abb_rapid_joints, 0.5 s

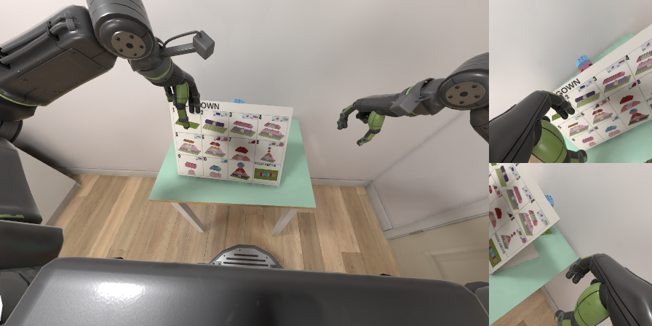R joints 62 71 -43 119 80 -77 19, 446 -284 1012, -1 0 -100, 91 42 -1, 54, tips 15 13 124, 24 81 125, 6 81 125, -10 41 66, -21 39 60. L joints 97 48 -72 118 79 -98 68, 435 164 1062, -16 -1 -99, -99 0 16, 60, tips 15 -9 124, 24 -84 126, 6 -84 125, -10 -41 66, -21 -39 59. Torso joints 385. Base. Head 3 55. Camera 94 3 1343, 57 3 -82, 5 -100 0
T_ROB_R: MoveAbsJ [61.7,71.3,-43.2,118.9,79.9,-76.8,18.7], vmax, fine, tool0;
T_ROB_R: g_MoveTo 53.8;
T_ROB_R: Set_thumb [15.0,12.5,124.5];
T_ROB_R: Set_index [23.6,81.4,125.3];
T_ROB_R: Set_middle [6.2,81.2,125.3];
T_ROB_R: Set_ring [-10.0,40.6,65.8];
T_ROB_R: Set_little [-21.3,39.2,59.6];
T_ROB_L: MoveAbsJ [97.1,47.8,-72.0,118.3,78.9,-98.2,67.8], vmax, fine, tool0;
T_ROB_L: g_MoveTo 60.2;
T_ROB_L: Set_thumb [14.5,-9.1,124.2];
T_ROB_L: Set_index [23.8,-84.3,125.6];
T_ROB_L: Set_middle [6.1,-84.3,125.3];
T_ROB_L: Set_ring [-9.6,-40.6,65.9];
T_ROB_L: Set_little [-20.9,-38.7,59.2];
Set_torso [384.6];
Set_base [0.0,0.0,0.0];
Set_head [3.0,54.9];

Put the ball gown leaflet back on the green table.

Stop;
